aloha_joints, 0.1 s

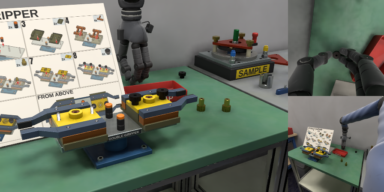R joints 116 22 -127 80 -68 27 -29, 910 -175 28, 0 0 -100, -100 9 0, 20, tips 0 -23 177, 15 20 178, -15 20 179. Torso joints 543. Camera 179 495 362, 66 -65 -38, -70 -71 0
[2.016, 0.379, -2.211, 1.403, -1.183, 0.475, -0.500, 0.13, 0.000, -0.023, 0.177, 0.015, 0.020, 0.178, -0.015, 0.020, 0.179, 0.543]

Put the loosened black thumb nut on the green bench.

[2.039, 0.375, -2.205, 1.398, -1.210, 0.490, -0.493, 0.23, 0.000, -0.031, 0.177, 0.015, 0.029, 0.179, -0.015, 0.030, 0.179, 0.543]
